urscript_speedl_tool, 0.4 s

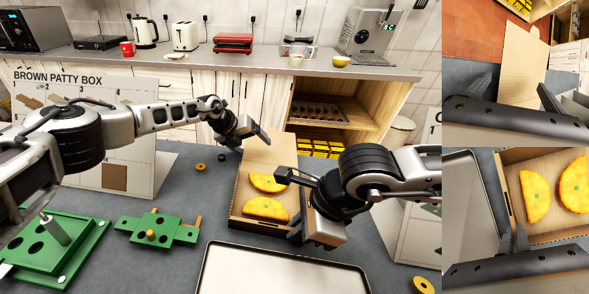R 148 391 226, -21 96 16, 22 -11 97, 9. L 98 382 506, 63 74 25, 77 -56 -30, 95. Base. Camera 428, 0 61 79, 100 0 0

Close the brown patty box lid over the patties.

speedl(in_tool([-0.001, -0.003, -0.001, -0.10, 0.00, -0.02]), a=5) # right
rq_move(255) # right
speedl(in_tool([-0.006, 0.056, 0.020, 0.00, 0.01, 0.33]), a=5) # left
rq_move(34) # left
set_base([0.000, 0.000, 0.000])
